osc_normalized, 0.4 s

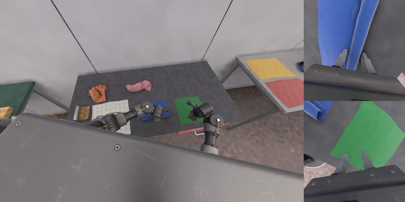R 479 -217 873, 24 10 -96, 90 -40 19, 40. L 429 54 826, 24 10 -97, -91 -33 -26, 42. Base. Head 12 60. Camera 115 14 1623, 49 10 -87, 21 -98 0

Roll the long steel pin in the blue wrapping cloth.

[0.000, 0.000, 0.000, 0.000, 0.000, 0.000, 0.27, -0.009, 0.001, -0.008, 0.079, -0.237, 0.005, 0.23, 0.000, 0.000, 0.000, 0.000, 0.000]
